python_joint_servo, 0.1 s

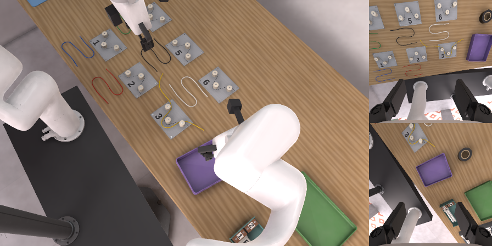R joints 42 -22 -14 119 6 80 -33, 384 -134 1093, -5 19 -98, 87 -48 -14, 89. L joints 60 -44 -32 124 -20 88 33, 377 264 1116, 9 -9 -99, -3 -100 9, 89. Camera 170 -252 1808, 22 31 -92, 83 -55 2
right.servo_j([0.733, -0.387, -0.248, 2.072, 0.103, 1.400, -0.575])
right.gripper.move(0.089)
left.servo_j([1.054, -0.767, -0.558, 2.160, -0.352, 1.535, 0.569])
left.gripper.move(0.089)

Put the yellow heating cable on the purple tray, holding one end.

right.servo_j([0.731, -0.391, -0.249, 2.074, 0.102, 1.401, -0.576])
left.servo_j([1.056, -0.767, -0.559, 2.163, -0.352, 1.532, 0.567])
